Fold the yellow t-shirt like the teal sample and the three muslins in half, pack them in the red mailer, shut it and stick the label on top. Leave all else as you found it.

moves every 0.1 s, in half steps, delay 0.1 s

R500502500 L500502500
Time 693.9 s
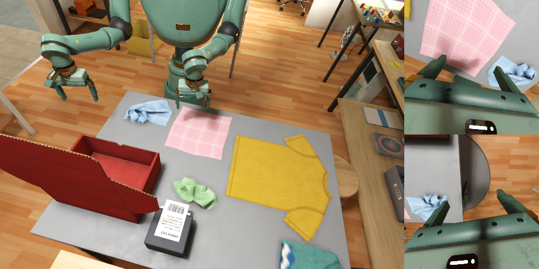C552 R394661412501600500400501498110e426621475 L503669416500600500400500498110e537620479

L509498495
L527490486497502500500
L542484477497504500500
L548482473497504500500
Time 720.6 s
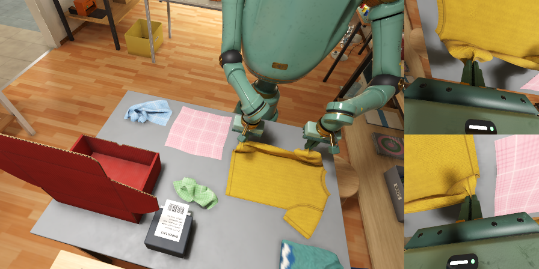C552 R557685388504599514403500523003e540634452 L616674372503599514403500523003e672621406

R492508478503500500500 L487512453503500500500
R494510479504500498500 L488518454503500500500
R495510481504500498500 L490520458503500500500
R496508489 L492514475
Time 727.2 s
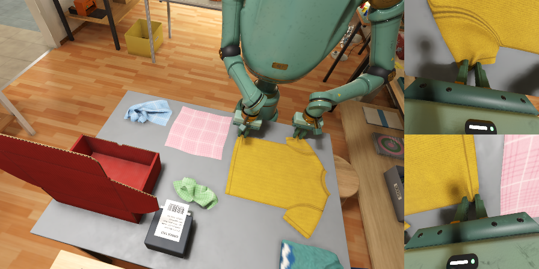C552 R561697404500600500403500524016e541639474 L624697406500600500403500523016e688629435

R500504500500500500509 L500504500500500500508
hold
R500504500500500500508 L499504502500500500508
hold
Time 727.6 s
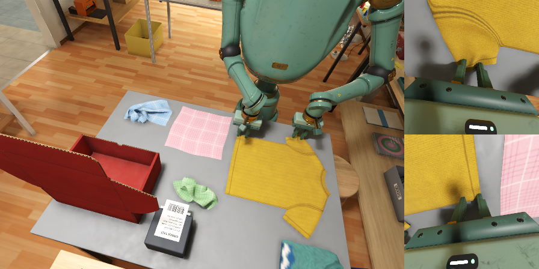C552 R561697404500600500403500524033e541639474 L624697406500600500403500523033e688628435

R497504500498496499497 L499502502500502500497
R497496500498484499500 L502492501500514500500
R496486499500472500500 L503482500500528500500
R494480498502466501500e489500494 L503478500500534500500
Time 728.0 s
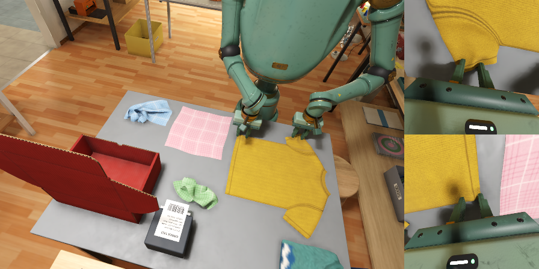C552 R561696404500600500401500516030e539639474 L624696406500600500405500530029e689627434

R496478499503466500500e501500496 L503478500498534499500
R497488500501466498500e504500498 L502486501500534500500
R496496499500466500500e501500498 L502496501500534500500
R496502499499466502500 L502502501500534500500
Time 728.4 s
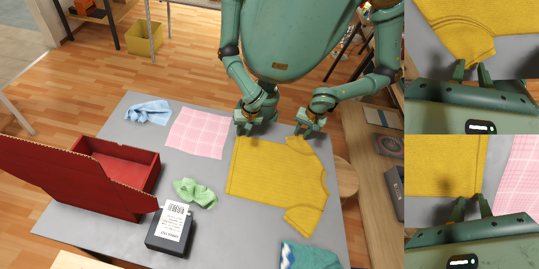C552 R560692404501600500401501490030e540639474 L625692405500600500416500554029e691625431

R498502499500466500497 L503502503501534498500
R497502500500466500500 L503500500501534498500
R497502500500466500500 L503500500500534500500
R497502500500466500500 L504502501498534499500
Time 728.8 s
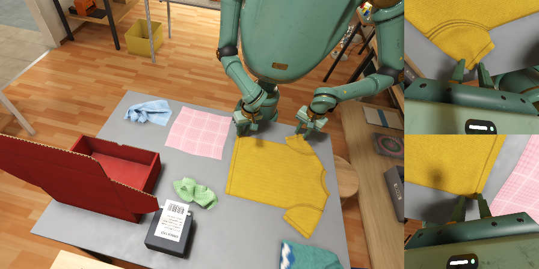C552 R559692404500600500407500465027e536639473 L625692405500600501432500574029e692624428

R497500500500466500500e469498487 L503502503498534499500
R496500499500466500500 L502500501500534500500
R496502499500466500500 L502500501500534500497
R497502500500466500500 L504502501500536500500
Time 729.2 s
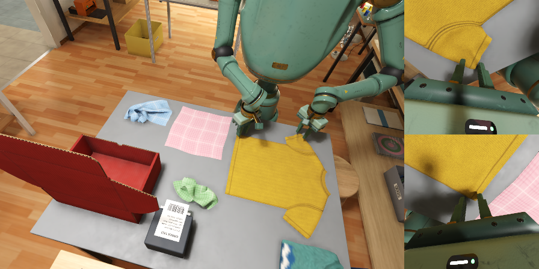C552 R559692403500600500419500442027e531639471 L626691406500600500454500589028e693622426

R499500502500466500497 L504502501500534500500
R497502500500466500500e494500495 L503502503500534500500
R497502500500466500500e501500498 L502500501500534500500
R497502500500466500500 L503500500500534500500
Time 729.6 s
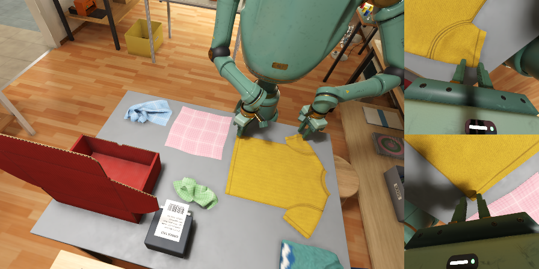C552 R558692403500600500437500423024e530639470 L627691406500600500479500598026e695620424

R496502499500466500500e494500495 L503502503500534500500
R497502500500464500500e501500498 L503502503500534500500
R499500502500466500500e503500500 L503500500498534499500
R497500500500466500500 L503500500498534499500
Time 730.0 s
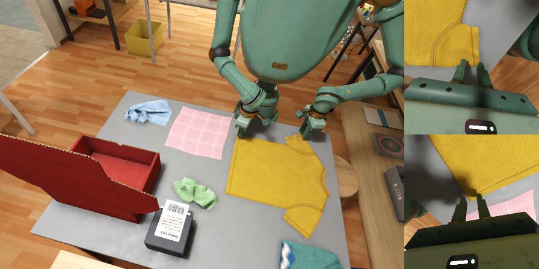C552 R558691403500600500459500409024e530639470 L628691406500600500504500600026e696619422

R497502500502468501500e492500494 L503500503500532500500
R497502500500480500500 L500502503500520500500
L500502500
hold
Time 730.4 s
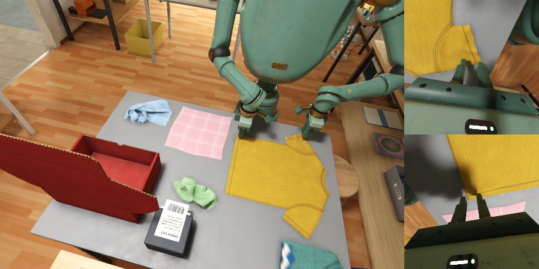C552 R558691403500600500477500403024e529639470 L629691406500600500523500597026e696618421

hold
R497512497 L497512500
R497522495 L498522499
R498524493 L498526499
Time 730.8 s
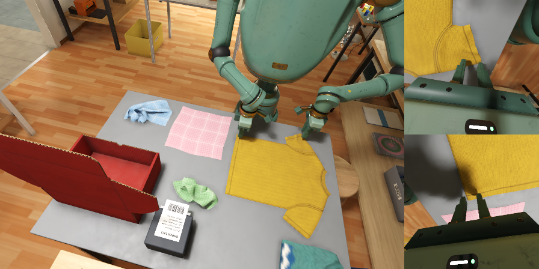C552 R557693403500600500477500403024e530639470 L628692406500600500523500597026e695618421

R498522493 L498524499
R498518496 L498518499
R498516499 L498514499
R499514502500500500497 L499514502
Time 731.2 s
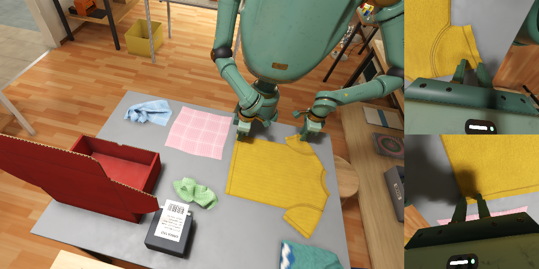C552 R557696401500600500477500403024e532639469 L628696405500600500523500597026e694620422

R499512502e510500503 L500512503
R499510502e510500503 L499508502500500500497
L499506502500500500490
hold
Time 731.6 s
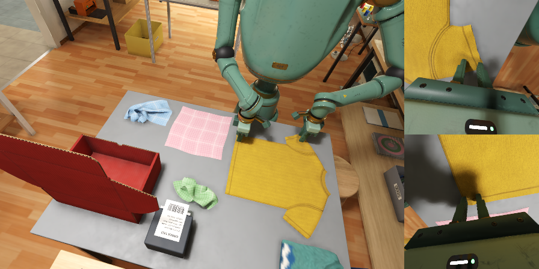C552 R557697401500600500477500403021e534639470 L628698405500600500523500597016e694620422

L500506500500500500509
hold
hold
hold
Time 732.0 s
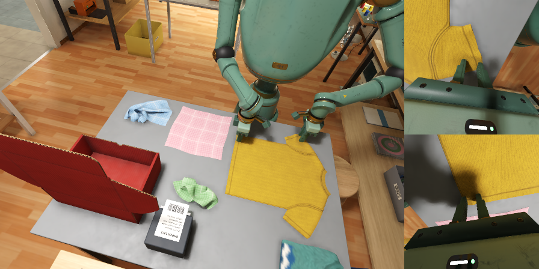C552 R557697401500600500477500403021e534639470 L628698405500600500523500597025e694620422

R499510502500500500497 L501506498500500500496
R498510499500500500493 L500506497500500500490
R498510499 L499506494
R497510497503500500496 L499506494500500500497
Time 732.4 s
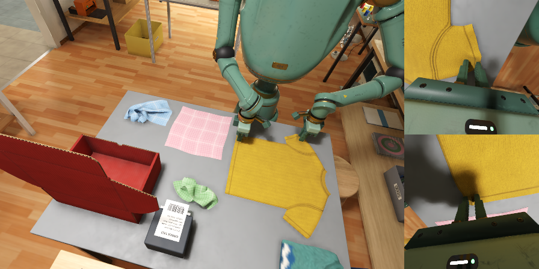C552 R557697401500600500477500403014e534639469 L628698405500600500523500597016e694620422

L499506494
R497510497500500500497 L499506494498500499496
R497510497 L498506493
R497510497500500500497 L499506494500500497497
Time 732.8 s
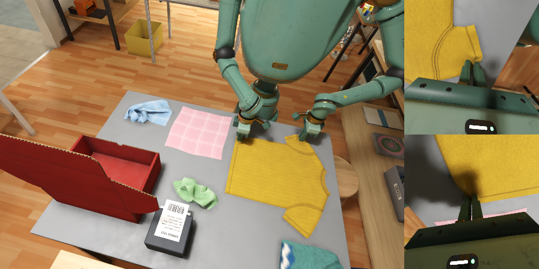C552 R557697400500600500477500403005e534639469 L628698404500600500523500597008e693620421

L499506494
R497510497 L499506494500500500500
R495510496 L499506494
R497510495 L499506494
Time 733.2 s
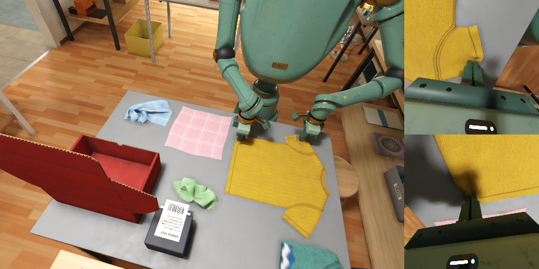C552 R557697399500600500477500403002e534638468 L628698403500600500523500597002e693620421

L498506496
hold
hold
R497504497504500498500 L498486490501500498500
R495498496507500498500e503498484 L496468483504500498500
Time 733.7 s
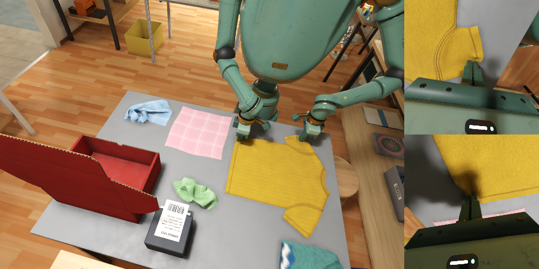C552 R557697399500600501477500403002e534638467 L628698403500600500523500597001e693620420

R497494495510500498500e507496482 L494462479506500499500
R499490494510500498500 L495464478506500499495
R498490493508500499500 L495464475507500498500
R496492492510500498500 L493466471507500498500
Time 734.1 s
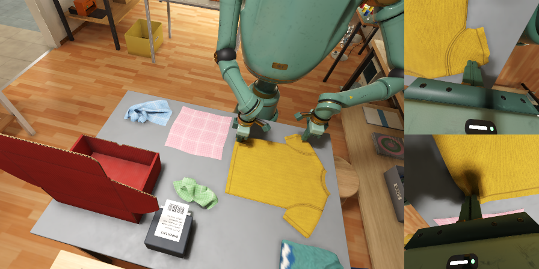C552 R556695398502600507477507403002e535637462 L627689398501600504523496597000e693617415

R496492492510500498500e500494474 L490470466507500498500
R496492492510500498500e505494475 L490472466
R498494490510500498500e503494474 L491474464504500498500
R496494489510500498500e502492473 L490478461507500498500
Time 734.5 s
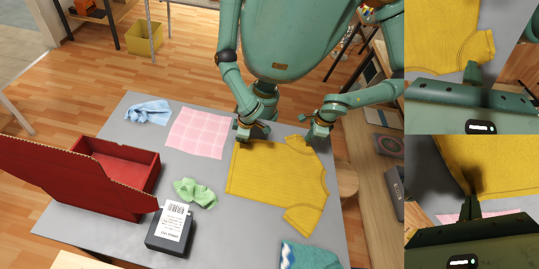C552 R556693396503599514477515404002e536636457 L625682390502600508523491597000e690615409

R496496489507500498500 L487482459507500498500
R496498489507500498500 L487484456506500499500
R496498489510500498500 L489488457506500499500
R498498490510500498500 L489494460504500498500
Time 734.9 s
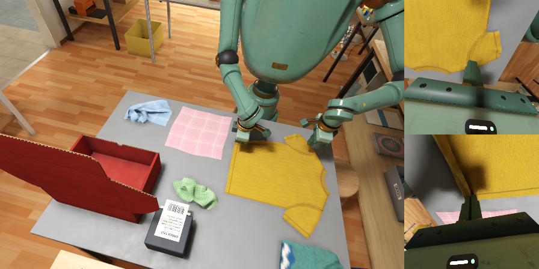C552 R555692393505598521477521405002e536634451 L623678381503599513523486596000e684613403

R499500492 L492498475
L496500492
R499502502 L499502502500500500500
L500502503
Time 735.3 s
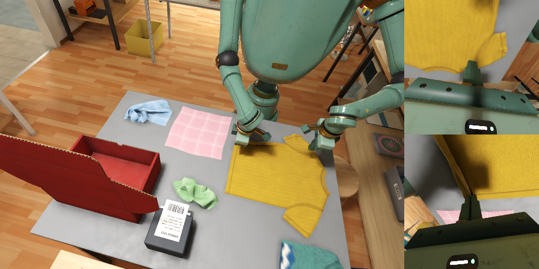C552 R555691392505597524478524406002e536633449 L621677376504599515523485596000e682612401

hold
hold
hold
hold
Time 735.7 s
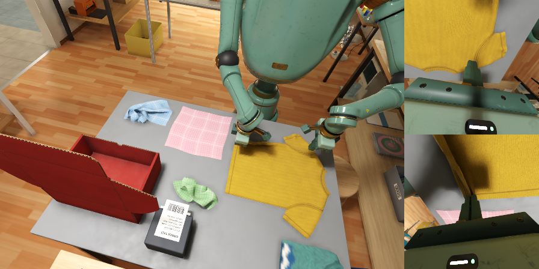C552 R555691392505597524478524406002e536633449 L622677376504599515523484596000e682612401

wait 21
L502514520497500500510
L503528541493500502518
L506538556490500502500
L506544565487500503511
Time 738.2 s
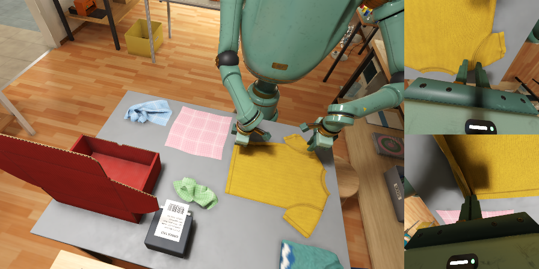C552 R555691392505597524478524406002e536633449 L622681382503599512523488597018e686615406

L507546570487500503500
L507544570487500503507
L505540561490500502500
L505534548493500502500
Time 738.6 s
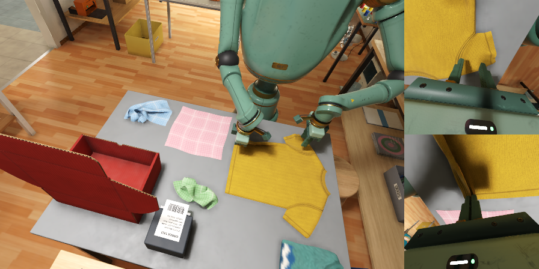C552 R555691392505597524478524406002e536633449 L624690396501600503523497597036e690619415

L503526528494500501500
L500520513
L499518504
L500518503
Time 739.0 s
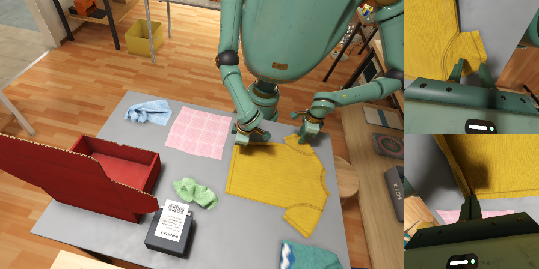C552 R555691392505597524478524406002e536633449 L624695401500600500523500597036e691620419

L500516503
L499512502
L497510500
L499510502
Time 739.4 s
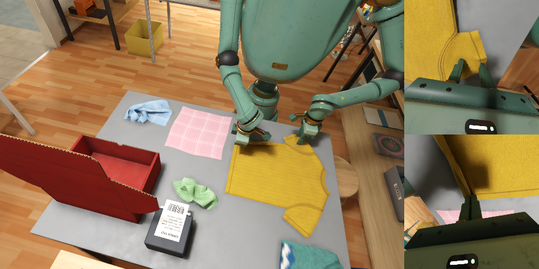C552 R555691392505597524478524406002e536633449 L624698402500600500523500597036e690621419

L499508502
hold
hold
L500508500500498500495
L498508499500498500490
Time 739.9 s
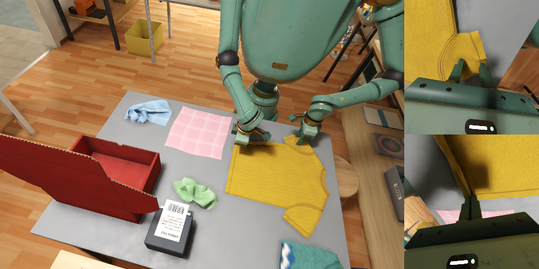C552 R555691392505597524478524406002e536633449 L624698402500600500523500597036e690621419

L498508496
L498506496499500502496
L498506496
L500508497498500499495
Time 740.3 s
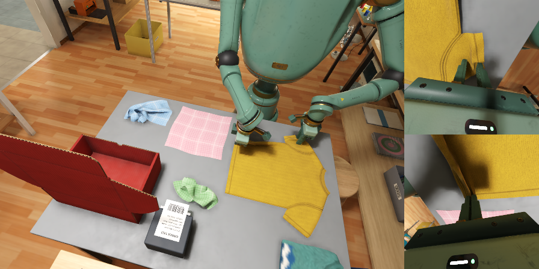C552 R555691392505597524478524406002e536633449 L624698401500600500523500597022e690621419

L498508496
L498506496500500500495
L499506494
L501508496498500499496
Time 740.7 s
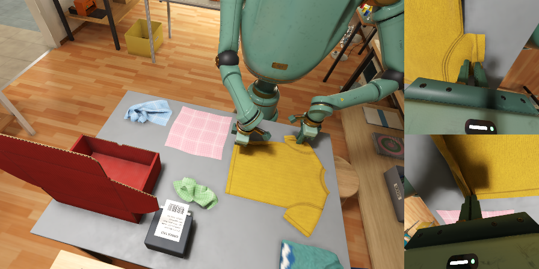C552 R555691392505597524478524406002e536633449 L624698400500600501523499597013e689621418

L501508496
L500506497500500500497
L499506494
L499508494
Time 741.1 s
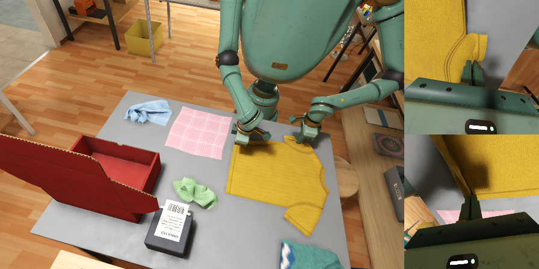C552 R555691392505597524478524406002e536633449 L624698400500600501523499597004e689621418

hold
L498506496
hold
hold
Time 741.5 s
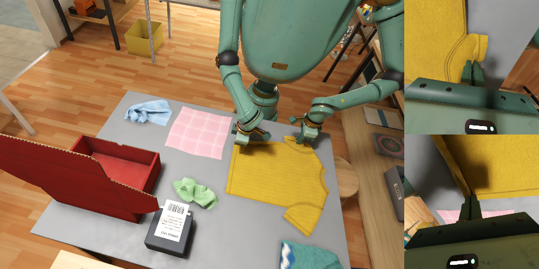C552 R555691392505597524478524406002e536633449 L624698399500600501523499597004e689621418

hold
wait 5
L501492493501500498500
L499476486504500498500
L496470483506500499500
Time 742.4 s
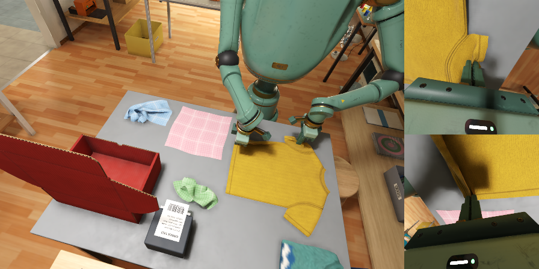C552 R555691392505597524477524406002e536633449 L624696398500600502523498597004e689620416

L494470482506500499500
L494470479507500498500
L495472478507500498500
L495474475507500498500
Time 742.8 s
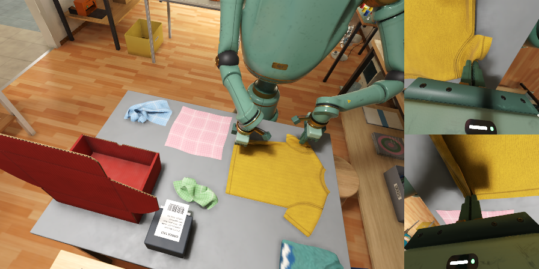C552 R555691392505597524478524406002e536633449 L623689393501600506523493597004e688618412

L493476471507500498500
L493478468507500498500
L493482468507500498500
L493484468506500499500e482494480
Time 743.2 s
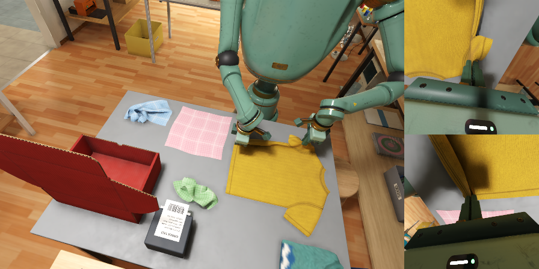C552 R555691392505597524478524406002e536633449 L621684387503599511523488597004e685616406

L491488467506500499500
L492492465505500497500
R500502500501500498500 L494494464505502497500
R497502495504500498500 L494498464506500499500
